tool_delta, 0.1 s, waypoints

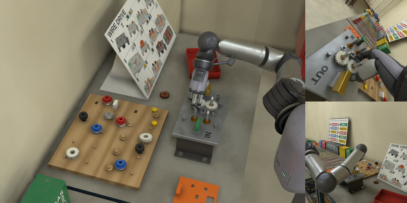R 161 975 995, 1 100 -1, -37 -1 -93, 42, tips 13 12 104, 20 67 105, 5 66 105, -8 34 55. Base. Camera 1075, 0 70 71, 100 -1 0

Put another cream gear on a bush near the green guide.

R500500485500500500499t499500500i500500500m500499500r500500499 B500500500
